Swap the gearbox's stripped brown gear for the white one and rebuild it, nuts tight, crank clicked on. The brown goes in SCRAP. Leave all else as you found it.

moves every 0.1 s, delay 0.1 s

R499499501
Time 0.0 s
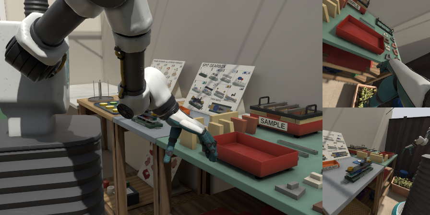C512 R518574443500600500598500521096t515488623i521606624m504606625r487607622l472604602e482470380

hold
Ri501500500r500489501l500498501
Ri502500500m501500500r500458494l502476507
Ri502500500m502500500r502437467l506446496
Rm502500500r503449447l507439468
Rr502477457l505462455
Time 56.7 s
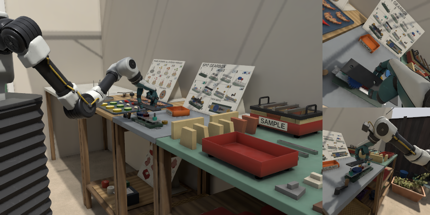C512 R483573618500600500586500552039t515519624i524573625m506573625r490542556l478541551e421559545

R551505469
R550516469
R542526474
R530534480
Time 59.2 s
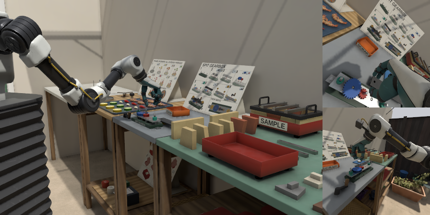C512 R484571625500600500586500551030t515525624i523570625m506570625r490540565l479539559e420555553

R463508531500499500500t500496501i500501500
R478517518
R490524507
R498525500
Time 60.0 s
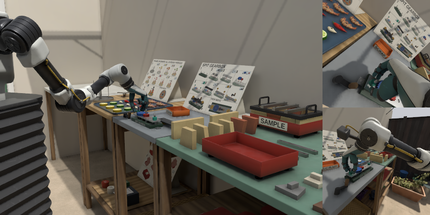C512 R470583638500600500586500552026t515527624i523567625m506567625r490540566l479539560e407556560

Rt500504500i500496500m500496500
R499498499t500504500i500496500m500496500
Rt500504500i500496500m500496500
Rt500499500i500496500m500496500
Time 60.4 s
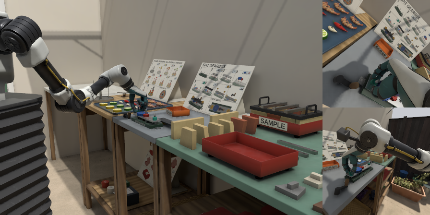C512 R469583638500600500586500552017t515531624i523562625m506562625r490540566l479539560e407556560

Rt500499500i500495500m500501500
Rt500503499i500499500m500499500
R499494499t500509498i500500499m500498499r500500499l500500499
R499486499t501512497i499499499m500496499r500500497l501500497
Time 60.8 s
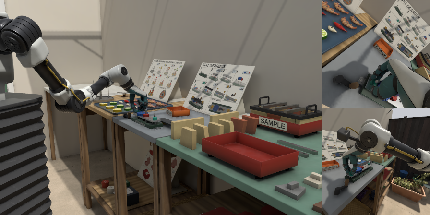C512 R469583638500600500586500552015t515530625i524559626m506561625r490540566l479539560e407556560

R499475500t501508498
R499466500t501508498i499497499r500500497l501500497
R502469507t500509498i500496499m499495498r500500497l500500498
R507479520t500508498l500500498
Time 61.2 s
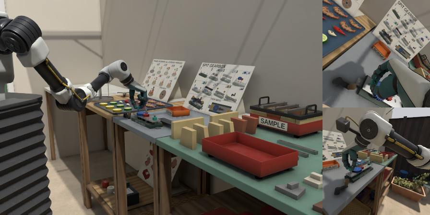C512 R469578638500600500586500552013t516533624i523560625m507561626r490540563l479539557e407554562

R511498531r500500497l500500498
R512515536i499497499r500500497l500501498
R511529534500501500500t501509498l500501498
R508537525t501510497i499496498m500494497r500501498l500501498
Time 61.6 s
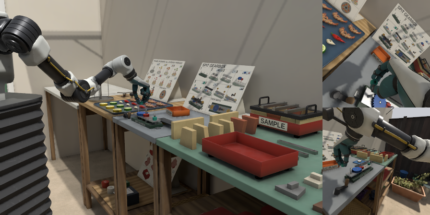C512 R473574648500600500586501552013t515533624i524560625m506561626r491540560l479540554e410546570

R504541515t501511496i499495498l500501498
R501535505r499501498
R499525501t501511497l500501499
R499512499r499501499l500501499
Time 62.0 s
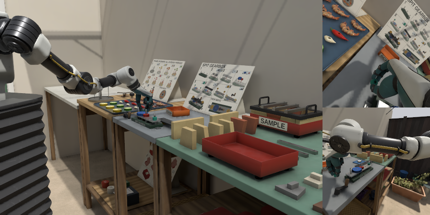C512 R476587655499600499586501551012t515533624i523560625m506561625r491541558l479541552e412539574

Rt500507498i500497499m500496498r500502499
hold
hold
Rt500507498m500496499
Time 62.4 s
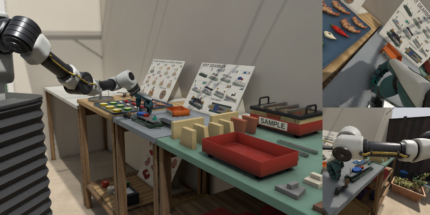C512 R476592655500600500586500551013t515533624i524560625m506561625r490542556l478542551e412539574

Rt500503499i500499500m500498499
R499497499t500499500i500501500m500501500
R499496499t500498500i500503500m500502500
R498494499t500496500i500505500m500504500
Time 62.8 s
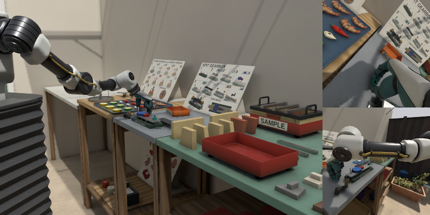C512 R476592655500600500586500551014t515532624i524560625m506562625r490543556l478542551e412540574

R498487499t500491500i500508500m500509500r500498502l500499502
R499478498t500493500i500507500m500507500r500499504l500499503
R502467489r500497505l501498506
R505460477i500503500r500499506l500499504
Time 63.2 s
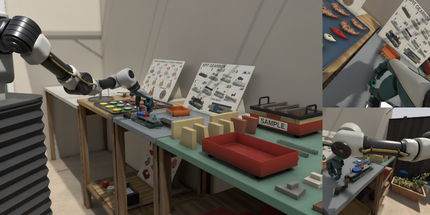C512 R476588655500600500586500551029t515525624i524568625m506570625r490541558l478541553e412540574

R509463463l500500502
R511470453r500501503l500500502
R514479446r500500502
R514485444r500500502
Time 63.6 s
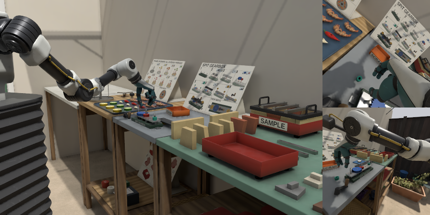C512 R479576643500600500586500551032t515523624i524570625m506570625r490540564l478540557e414547566

R515489443l500500501
R514493442
R514496443
R514499444l501499501
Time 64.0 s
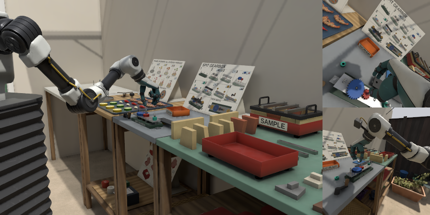C512 R485571623500600500586500551032t515523624i524571625m506570625r490540566l478540558e422556550

R513503452
R509507463500499500500
R505516478
R501523490
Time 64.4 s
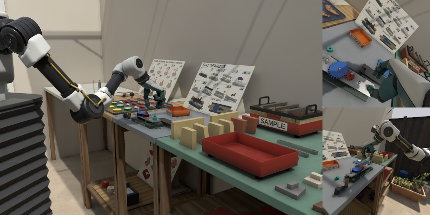C512 R490572606500600500586500551032t515523624i524571625m506570625r490540566l479539559e431559530

R499524498
R498521500t500505500i500497500m500495500
R499512500
Ri500497500m500495500
